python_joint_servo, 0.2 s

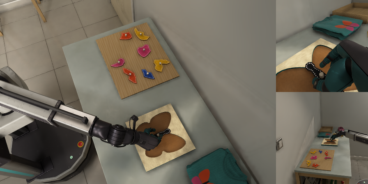R joints 51 87 143 29 -41 22, 617 -533 52, 63 25 -73, 33 -94 -4, 11, tips 15 27 122, 15 70 123, 6 35 83, -8 30 75, -18 31 67. Torso joints 527. Camera 423 -742 1037, 21 41 -89, 86 -52 -3
arm.servo_j([0.884, 1.518, 0.143, 0.498, -0.708, 0.380])
arm.gripper.move(0.011)
arm.move_thumb(0.015, 0.027, 0.122)
arm.move_index(0.015, 0.070, 0.123)
arm.move_middle(0.006, 0.035, 0.083)
arm.move_ring(-0.008, 0.030, 0.075)
arm.move_little(-0.018, 0.031, 0.067)
torso.move(0.527)

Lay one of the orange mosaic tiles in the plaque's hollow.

arm.servo_j([0.860, 1.531, 0.128, 0.527, -0.731, 0.335])
arm.gripper.move(0.014)
arm.move_thumb(0.015, 0.024, 0.122)
arm.move_index(0.015, 0.071, 0.122)
arm.move_middle(0.006, 0.036, 0.086)
arm.move_ring(-0.009, 0.031, 0.078)
arm.move_little(-0.018, 0.032, 0.070)
